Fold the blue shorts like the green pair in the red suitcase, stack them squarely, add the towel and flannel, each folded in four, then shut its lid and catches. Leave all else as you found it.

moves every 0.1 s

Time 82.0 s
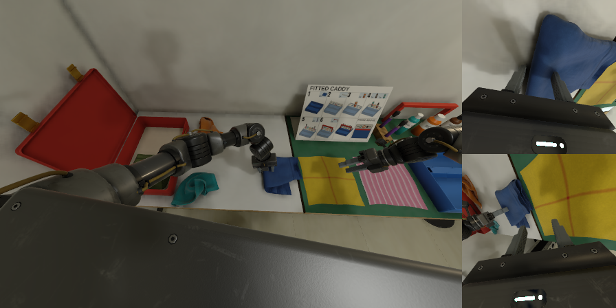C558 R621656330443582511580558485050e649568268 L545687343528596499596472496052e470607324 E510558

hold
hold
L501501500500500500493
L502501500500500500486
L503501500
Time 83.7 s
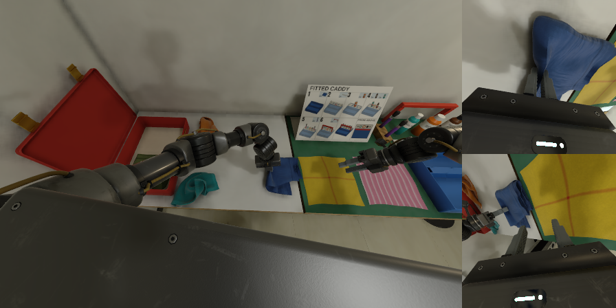C558 R621656330443582511580557485050e649568268 L549686343528596499596472496009e474606323 E510558

hold
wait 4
L499494500500500499500
L498486500500500496500
L495475500500500493500
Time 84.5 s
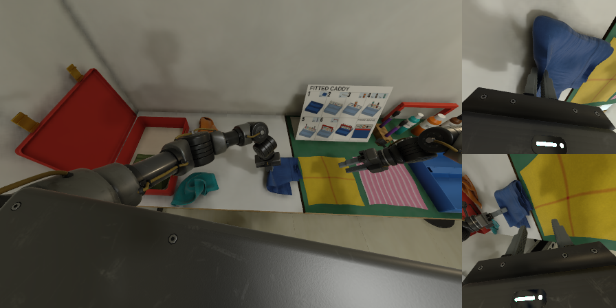C558 R621656330443582511580558485050e649568268 L549684343530595499595470496009e470606324 E510558

L492469500499500491500
L491465500499499491500
L490465500500497492500
L490465501501495493500
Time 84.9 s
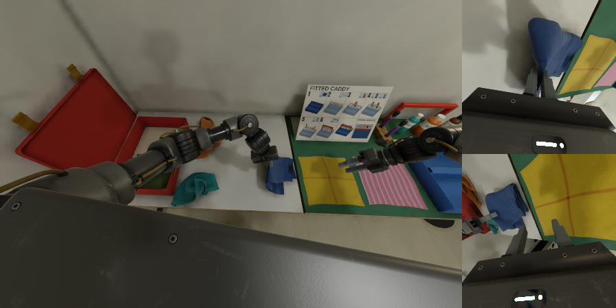C558 R621656330443582511580558485050e649568268 L546671343541591500591459498009e458608327 E510558

L488466502501493493500
L486466503501493493500
L484467503501493493500e471493510
L484468503501493493500e470485515
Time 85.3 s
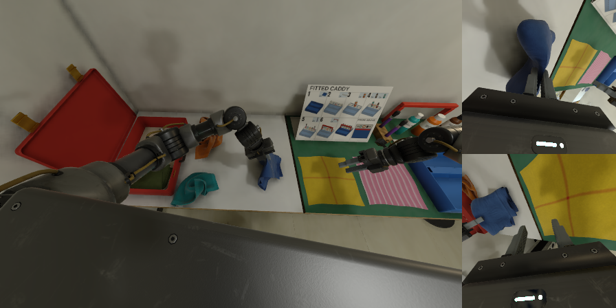C558 R621656330443582511580558485050e649568268 L540657344550587506586450506009e447608330 E510558

L483468503500492494500e470483515
L482470503500490495500e473481514
L481471503500488496500e475475515
L479471505500487497500e477472515
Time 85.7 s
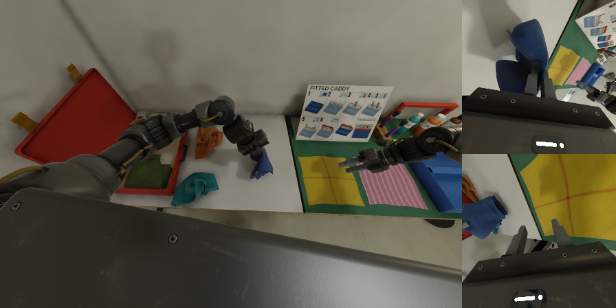C558 R621656330443582511580558485050e649567268 L534646345554583513582444515009e436599336 E510558

L478471505500487497500e479471514
L477473506500487497500e479467514
L475474507500486497500e480463513
L474474507500486497500e480464511
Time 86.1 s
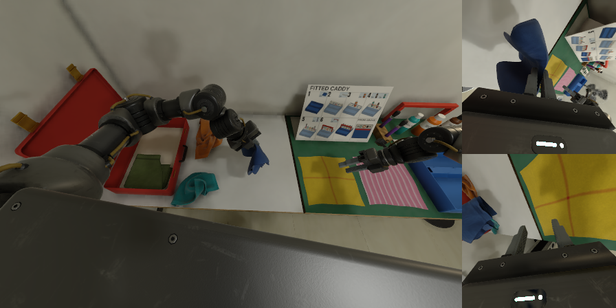C558 R621656330443582510580558485050e649568268 L524633348554580525574441531009e427586342 E510558

L474475507500487498500e481463510
L479481505500490498500e486471506
L485486504500493499500e491478504
L492494502500496499500e494487502
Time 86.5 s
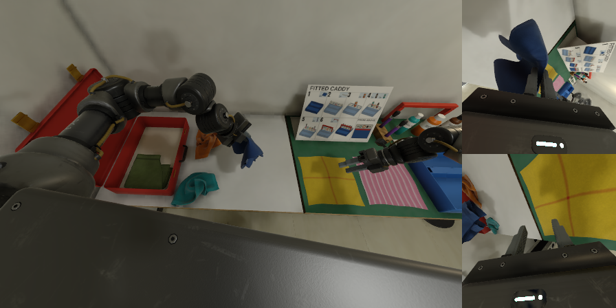C558 R621656330443582511580558485050e649568268 L515625350552579533567438541009e421575345 E510558

Le497494501
hold
hold
hold
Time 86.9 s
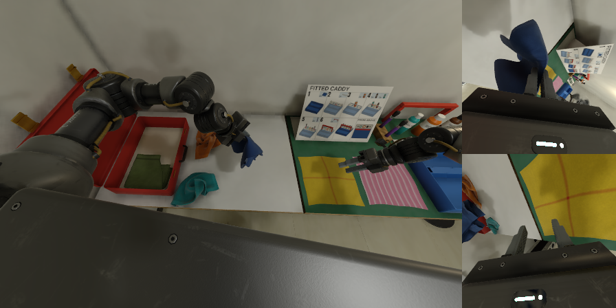C558 R621656330443582511580558485050e649568268 L514625350552579533566438542009e420573345 E510558

hold
hold
L500499500
hold
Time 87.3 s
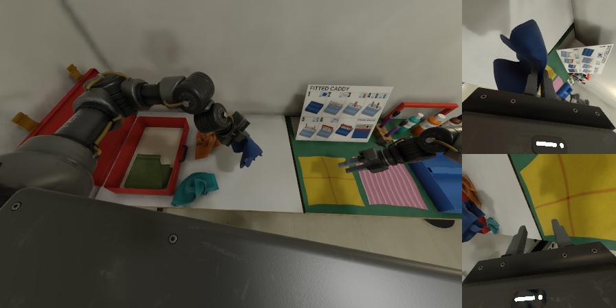C558 R621656330443582511580558485050e649568268 L514625350552579533566438542009e420573345 E510558

hold
hold
hold
hold
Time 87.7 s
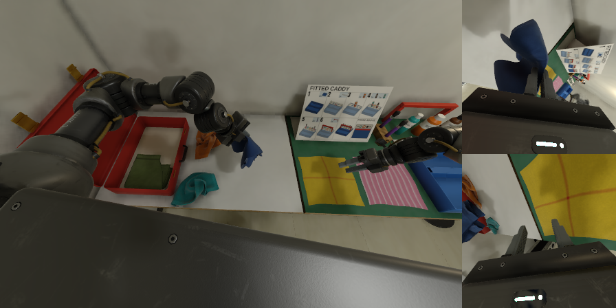C558 R621656330443582511580558485050e649568268 L514625350552579533566438542009e420573345 E510558

hold
hold
hold
hold
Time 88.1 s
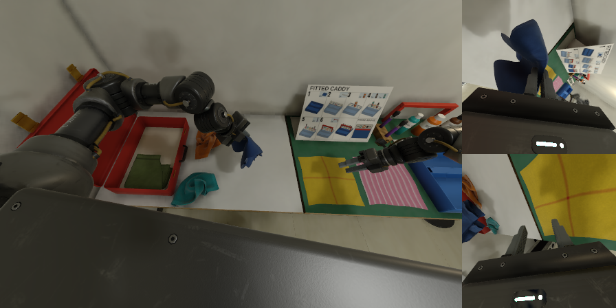C558 R621656330443582511580558485050e649568268 L514625350552579533566438542009e420573345 E510558

hold
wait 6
B500500501
B500500511
B500500529
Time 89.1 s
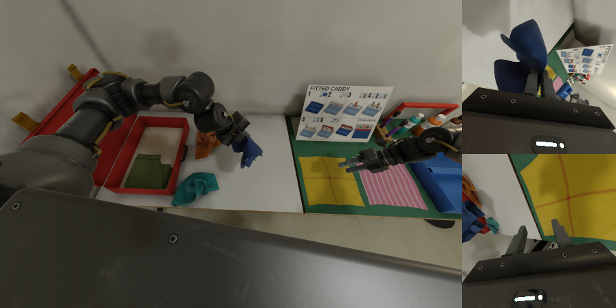C558 R621656330443582511580558485050e649568268 L514625350552579533566438542009e420573345 E510558

R498500501 L498500500 B500500547
L496500501 B500500555
R497499502 L496500501499499499500 B500500551
R499499500 B500500538
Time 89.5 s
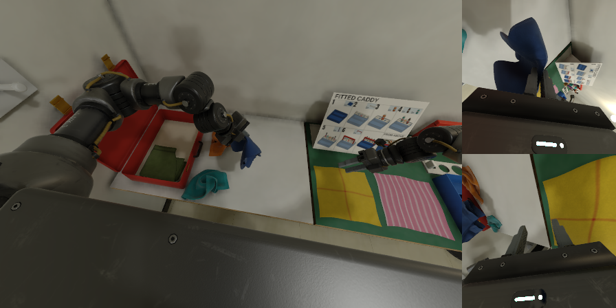C558 R621656330443582510580557485050e649568268 L514625350552579533566438543009e420573345 E510558

B500500519
hold
R504501497 L504499498 B500500500
B500500502
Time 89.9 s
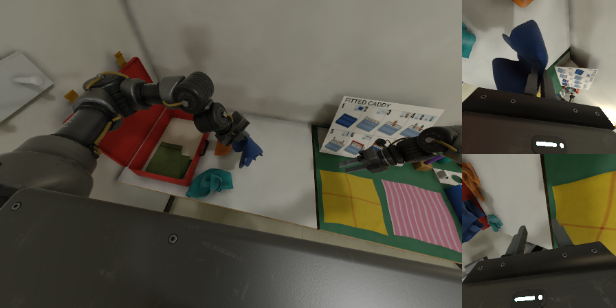C558 R621656330444582510580557485050e649568268 L514625350552579533566438543009e420573345 E510558

R499499500 L499500501500500500500 B500500505
B500500507
B500500509
B500500510
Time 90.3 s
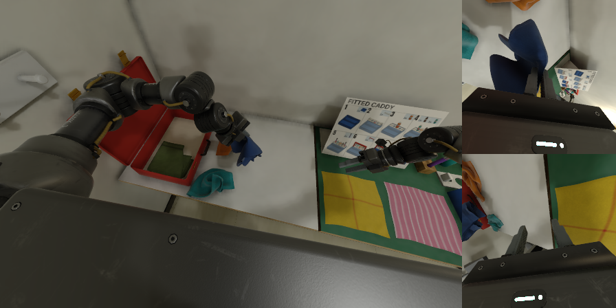C558 R621656330444582511580557485050e649568268 L515625350552579533566438543009e420573345 E510558

B500500512
B500500513
B500500514
B500500514
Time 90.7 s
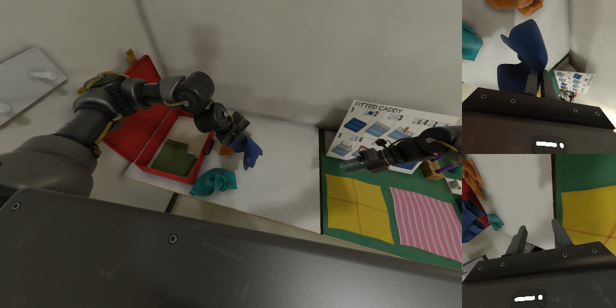C558 R621656330443582511580558485050e649568268 L514625350552579533566438543009e420573345 E510558

B500500515
B500500516
B500500517
B500500518
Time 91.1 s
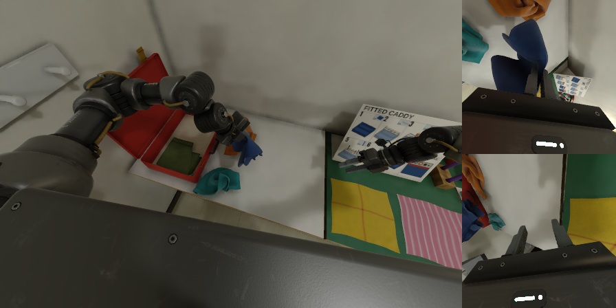C558 R621656330443582511580558485050e649568268 L514625350552579533566438543009e420573345 E510558

B500500518
B500500518
B500500518
B500500519
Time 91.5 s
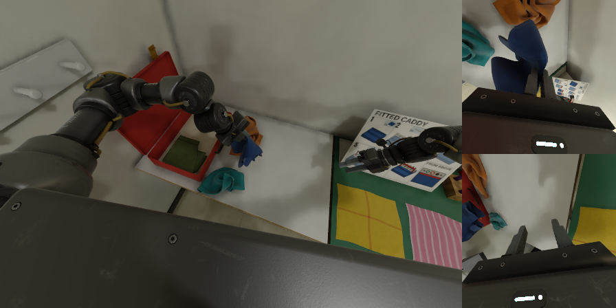C558 R621656330443582511580558485050e649568268 L514625350552579533566438543009e420573345 E510558

B500500519
B500500518
B500500517
B500500517
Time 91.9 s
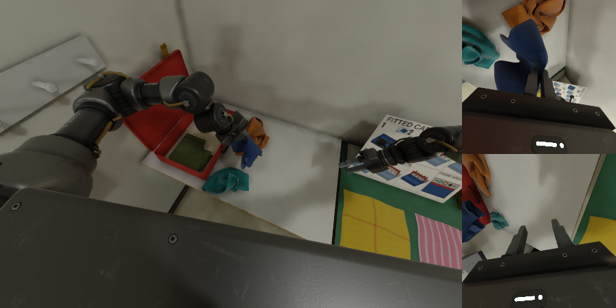C558 R621656330443582510580558485050e649568268 L514625350552579533566438543009e420573345 E510558

B500500516
B500500515
R500500500 B500500515
B500500514
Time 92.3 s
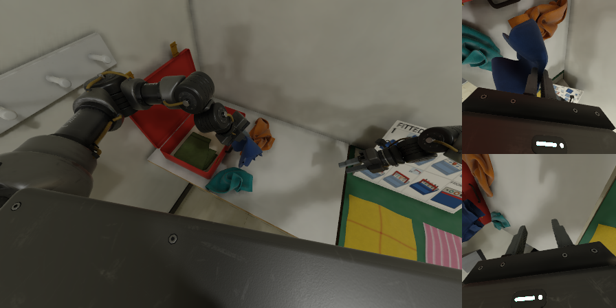C558 R621656330443582511580558485050e649568268 L514625350552579533566438543008e420573345 E510558

B500500513
B500500511
B500500510
B500500508
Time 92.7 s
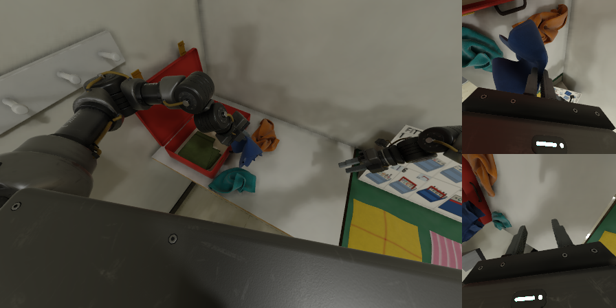C558 R621656330443582511580558485050e649568268 L514625350552579533566438543008e420573345 E510558

B500500507
B500500505
B500500504
hold
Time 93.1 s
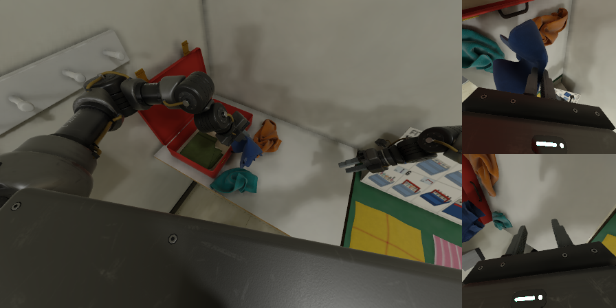C558 R621656330443582510580558485050e649568268 L514625350552579533566438543008e420573345 E510558

hold
hold
hold
hold
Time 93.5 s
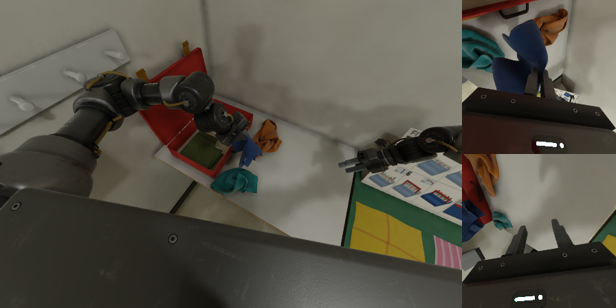C558 R621656330443582511580558485050e649568268 L514625350552579533566438543008e420573345 E510558

hold
hold
hold
hold
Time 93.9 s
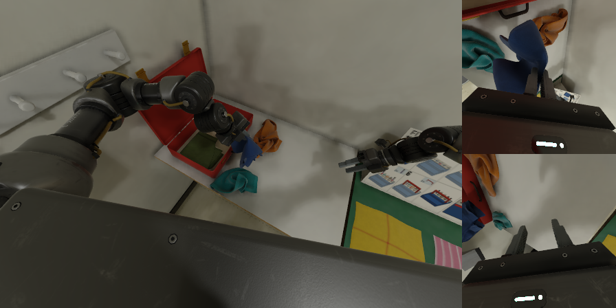C558 R621656330443582511580558485050e649568268 L514625350552579533566438543008e420573345 E510558

hold
hold
hold
hold
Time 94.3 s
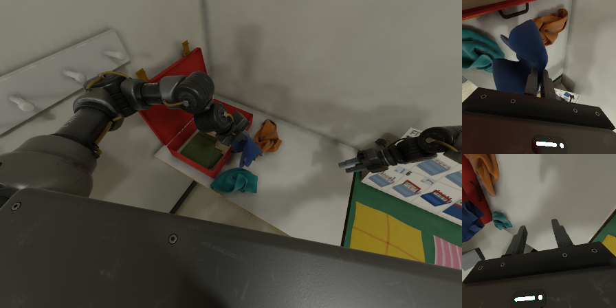C558 R621656330443582511580558485050e649568268 L514625350552579533566438543008e420573345 E510558

hold
hold
hold
hold
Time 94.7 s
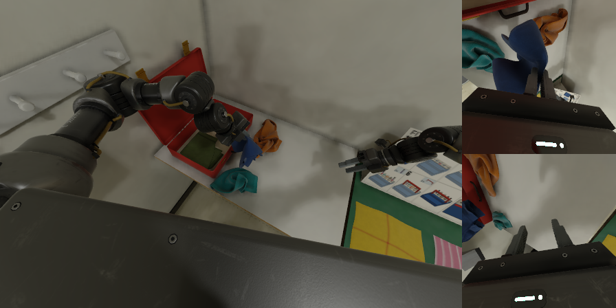C558 R621656330443582511580558485050e649568268 L514625350552579533566438543008e420573345 E510558

hold
hold
hold
hold
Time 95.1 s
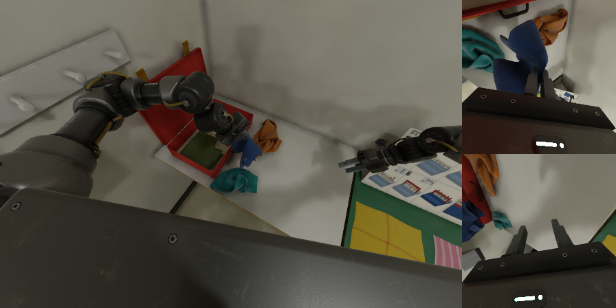C558 R621656330443582511580558485050e649568268 L514625350552579533566438543008e420573345 E510558

hold
hold
hold
hold
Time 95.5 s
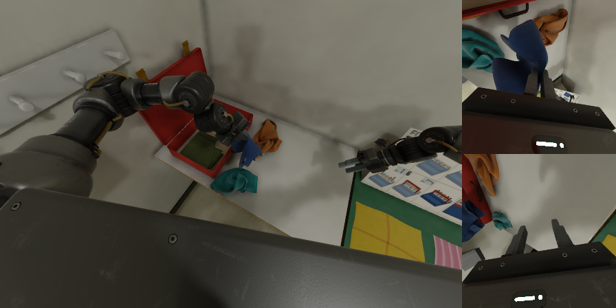C558 R621656330443582511580558485050e649568268 L514625350552579533566438543008e420573345 E510558

hold
hold
hold
hold
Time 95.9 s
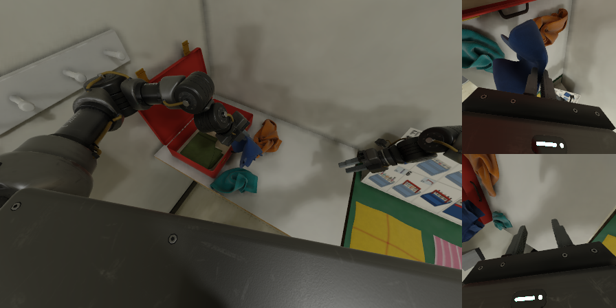C558 R621656330443582511580558485050e649568268 L514625350552579533566438543008e420573345 E510558

hold
hold
hold
hold
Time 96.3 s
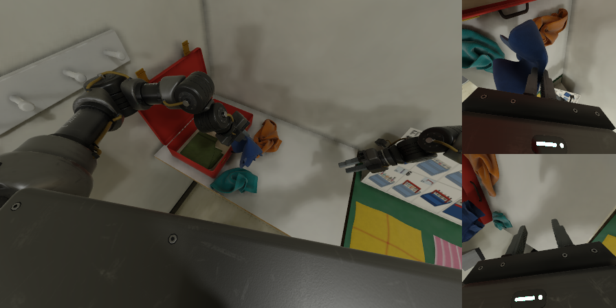C558 R621656330443582511580558485050e649568268 L514625350552579533566438543008e420573345 E510558

hold
hold
hold
hold
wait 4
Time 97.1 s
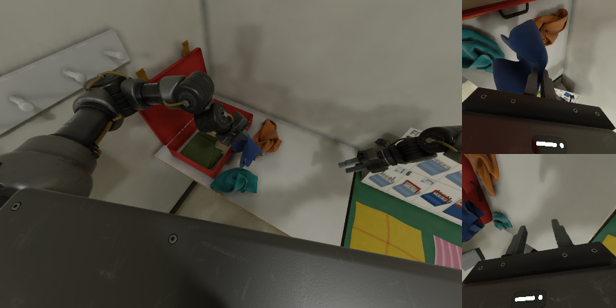C558 R621656330443582511580558485050e649568268 L514625350552579533566438543008e420573345 E510558

L503500508501498498500
L508501518503495496500
L512501529505492494500
L515501535506491493500
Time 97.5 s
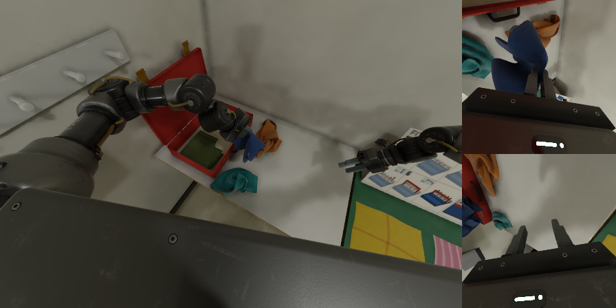C558 R621656330443582511580558485050e649568268 L518625359554574540559433544008e420576345 E510558

L517501538506490492500
L516501538506490492500
L512500531506492494500
L508500522505494496500
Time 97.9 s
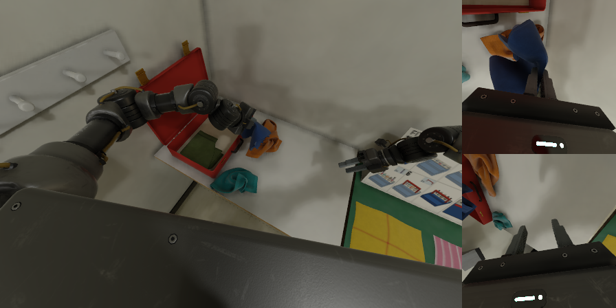C558 R621656330443582511580558485050e649568268 L524626371554567551549426546008e422583343 E510558

L504499511503496497500
L502499503
L500499500
hold
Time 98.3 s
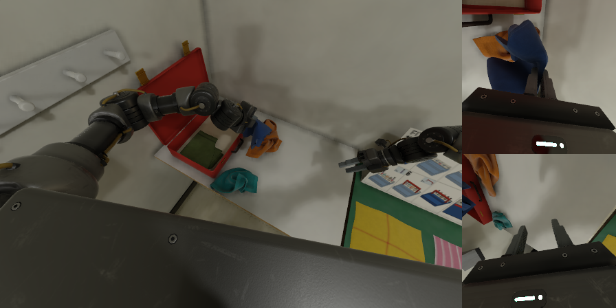C558 R621656330443582511580558485050e649568268 L525626374554564554546423545008e423585342 E510558

hold
hold
hold
Le500510496
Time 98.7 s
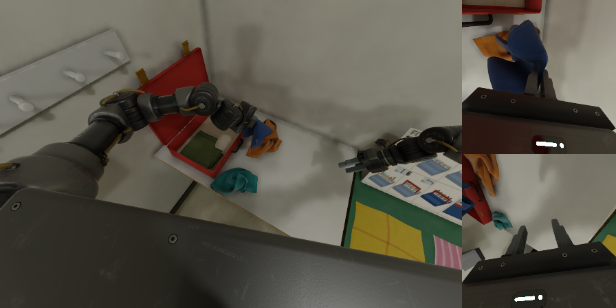C558 R621656330443582511580558485050e649568268 L525626374554564554546423545008e422585342 E510558

Le503526490
L500500499e506538484
Le509541481
L500499500e512540479
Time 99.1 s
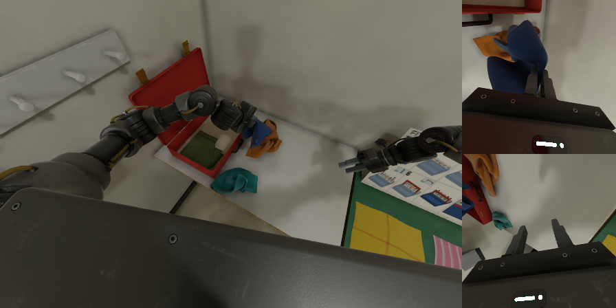C558 R621656330443582511580558485050e649568268 L525626374554564554546424545008e425597337 E510558

Le515539478
Le518537477
Le522535476
Le525532475
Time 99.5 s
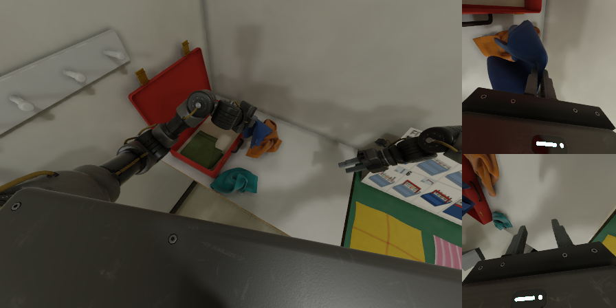C558 R621656330443582511580558485050e649568268 L525626374554564554546423545008e432612328 E510558

Le528530474
Le530527473
Le533524472
Le535520472
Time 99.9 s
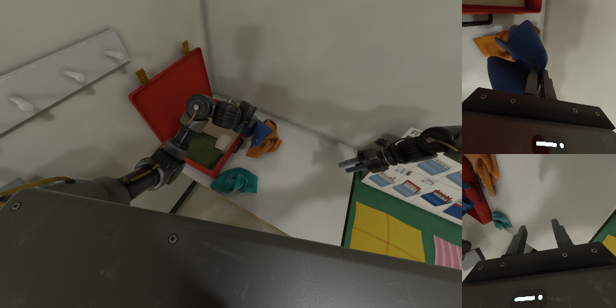C558 R621656330443582511580558485050e649568268 L525626374554564554546423545008e444623317 E510558

Le537517471
Le535512473
L499500500e522507482
Le510502493
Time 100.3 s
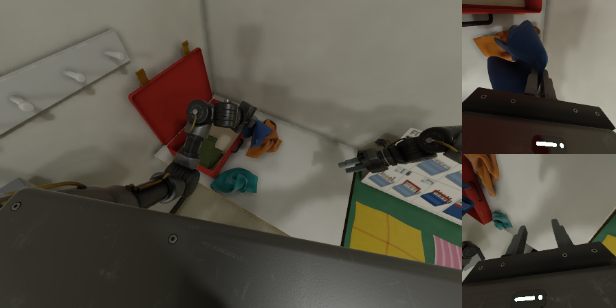C558 R621656330443582511580558485050e649568268 L525626374554564554546424545008e456628307 E510558

L499499500
hold
hold
hold
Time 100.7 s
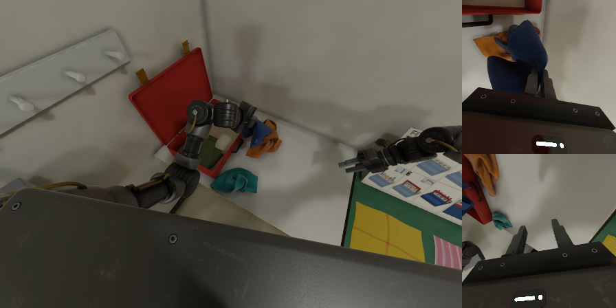C558 R621656330443582511580558485050e649568268 L525626374554564554546423545008e457628307 E510558

hold
hold
hold
hold
hold
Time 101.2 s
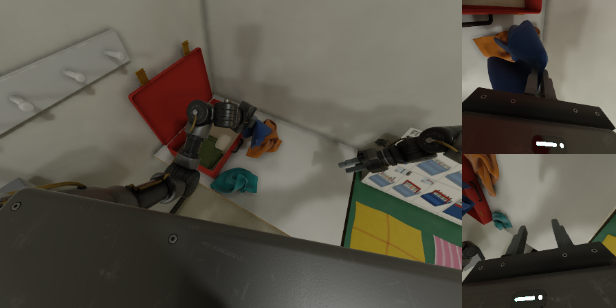C558 R621656330443582511580558485050e649568268 L525626374554564554546423545008e457628307 E510558

hold
hold
L493499505500499500500
L486499510500498500500
L479500516501496499500
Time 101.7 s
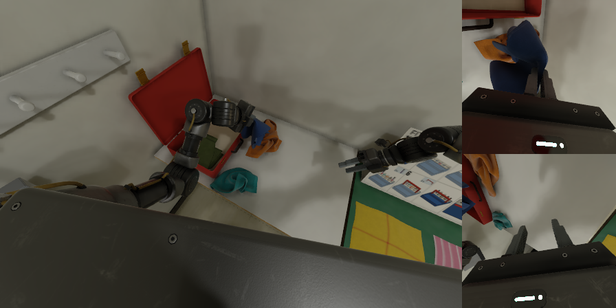C558 R621656330443582511580558485050e649568268 L522626376553564555545423546008e455628308 E510558

L474500520501494499500
L471500521501494500500
L471499521501494500500
L471500521501494500500
